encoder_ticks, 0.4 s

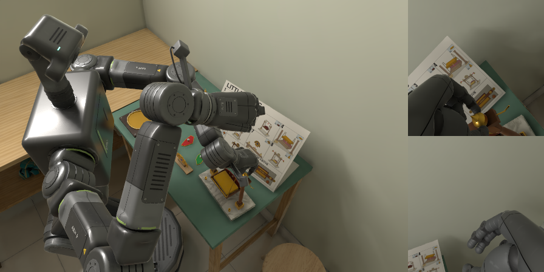R joints 125 57 -71 105 -91 82 -105, 440 -201 633, 29 50 -82, 95 -22 20, 22, tips 15 28 125, 24 65 126, 7 65 125, -10 40 66, -22 39 60. L joints 92 -14 -95 67 -124 96 -75, 506 -136 249, 3 2 -100, -91 -42 -4, 9, tips 16 -31 123, 16 -66 125, 7 -44 70, -9 -41 63, -21 -40 57. Torso joints 353. Base. Camera 297 -648 1110, 9 63 -77, 99 -13 0
3466,2695,1245,3244,1017,2986,855,22,15,28,125,24,65,126,7,65,125,-10,40,66,-22,39,60,3097,1893,966,2807,636,3141,1189,9,16,-31,123,16,-66,125,7,-44,70,-9,-41,63,-21,-40,57,353,0,0,2048

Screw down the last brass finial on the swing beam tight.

3466,2695,1245,3244,1016,2986,855,22,15,28,125,24,65,126,7,65,125,-10,40,66,-21,39,60,3097,1893,966,2808,636,3141,1189,0,14,-47,119,18,-49,120,7,-44,69,-9,-41,62,-21,-40,57,353,0,0,2048
